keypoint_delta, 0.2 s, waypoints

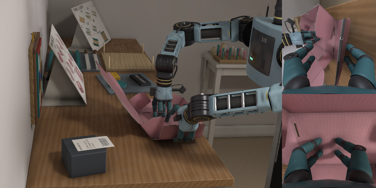R 116 645 1535, 0 100 1, 22 1 -98, 31, tips 19 -25 130, 19 23 130, -19 23 130, -19 -25 130. L 165 584 1323, -18 61 77, 13 79 -59, 80, tips 19 49 131, 19 -47 131, -19 -47 131, -19 49 131. Base. Camera 661, 2 34 94, 100 -6 0

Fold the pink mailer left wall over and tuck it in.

R499508501501501505503500494t500499501i500504501m500504501r500498501 L497482509495487517499486501t500496501i500500500m500500500r500496501 B500500500
